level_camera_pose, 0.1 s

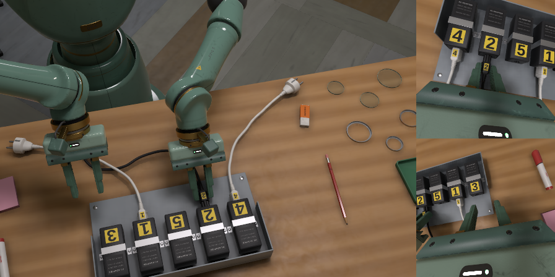R -218 860 425, 13 83 -54, -97 1 -22, 38. L 10 935 455, 15 80 -58, -97 2 -22, 20. Camera 1768, 2 84 54, 100 -2 0
R446715356513583446403501478038 L503734364515580442403502478020

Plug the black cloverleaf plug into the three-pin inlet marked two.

L503734362515580441403502478000
